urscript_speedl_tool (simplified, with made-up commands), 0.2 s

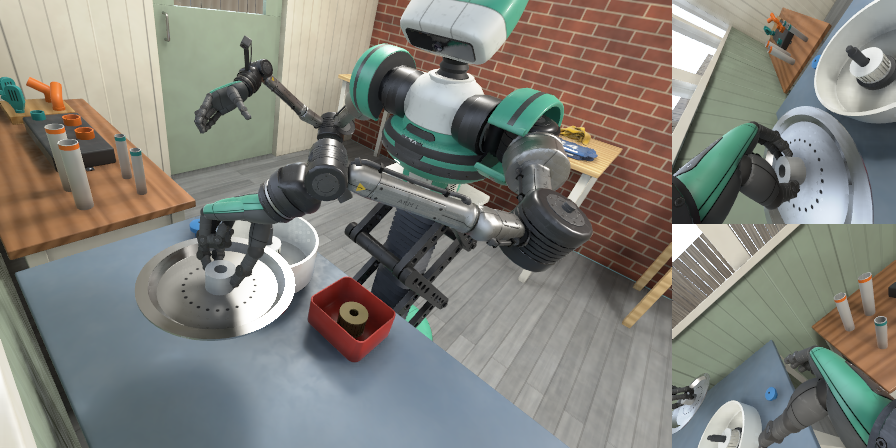R -232 316 873, 28 38 -88, -95 23 -20, 96, tips 15 -12 123, 21 106 124, 4 106 125, -13 107 122, -28 104 102. L -106 362 388, -25 90 -35, 81 0 -59, 32, tips 15 -19 124, 25 -65 125, 6 -68 125, -10 -41 57, -22 -41 51. Camera 533, 9 55 83, 99 -16 0

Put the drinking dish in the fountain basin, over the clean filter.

right: speedl(in_tool([0.000, 0.000, 0.000, 0.00, 0.00, 0.00]), a=5)
right: rq_move(0)
right: set_thumb([0.000, 0.000, 0.000])
right: set_index([0.000, 0.000, 0.000])
right: set_middle([0.000, 0.000, 0.000])
right: set_ring([0.000, 0.000, 0.000])
right: set_little([0.000, 0.000, 0.000])
left: speedl(in_tool([0.101, -0.082, -0.182, 0.10, -0.02, 0.21]), a=5)
left: rq_move(209)
left: set_thumb([0.000, 0.000, 0.000])
left: set_index([0.000, 0.000, 0.000])
left: set_middle([0.000, 0.000, 0.000])
left: set_ring([0.000, 0.000, 0.000])
left: set_little([0.000, 0.000, 0.000])
